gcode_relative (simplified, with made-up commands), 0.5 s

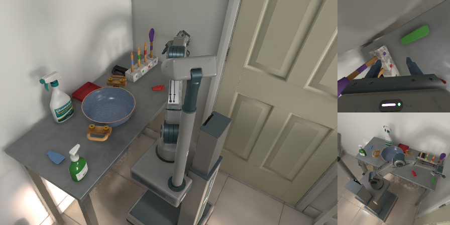R 458 -531 109, 50 0 -87, -83 30 -47, 71. Base. Camera -353 765 1108, 36 -61 -71, -83 -56 6

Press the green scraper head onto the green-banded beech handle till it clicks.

G91 G1 X-22.4 Y-17.8 Z-46.0 A5.6 B21.4 C-39.7 S70.8
